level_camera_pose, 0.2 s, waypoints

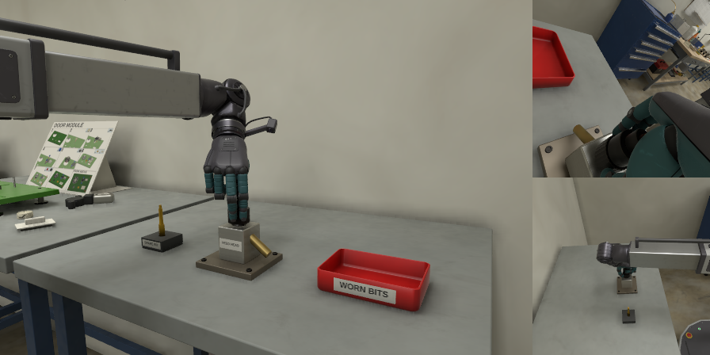R -53 162 658, 1 100 0, 5 0 -100, 36, tips 15 20 122, 24 73 123, 6 71 123, -8 32 78, -18 33 70. Base. Camera 264, 0 16 99, 100 2 0
R487541415501600500505500400036t500500500i500500500m500500500r500500500l500500500 B500500500

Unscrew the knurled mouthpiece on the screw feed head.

R487541415501600500505500400018t501512498i499496500m500495499r500499496l502499496
